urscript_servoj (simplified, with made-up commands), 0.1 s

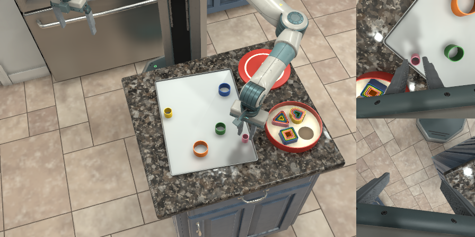R joints 103 50 -84 126 106 -98 77, 469 -229 235, 0 0 -100, 0 100 0, 128. L joints 77 60 -77 76 -96 90 7, 647 529 56, 0 -1 -100, -16 -99 1, 35. Torso joints 769. Base. Camera 1483 633 1481, -49 -22 -84, -33 94 -6
right: servoj([1.7930, 0.8753, -1.4601, 2.1983, 1.8516, -1.7102, 1.3522])
right: rq_move(0)
left: servoj([1.3461, 1.0386, -1.3504, 1.3324, -1.6806, 1.5640, 0.1168])
left: rq_move(185)
set_torso([0.769])
set_base([0.000, 0.000, 0.0000])

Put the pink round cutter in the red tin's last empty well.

left: servoj([1.3268, 1.0375, -1.3533, 1.3319, -1.6855, 1.5422, 0.1176])
set_base([0.000, 0.000, 0.0001])
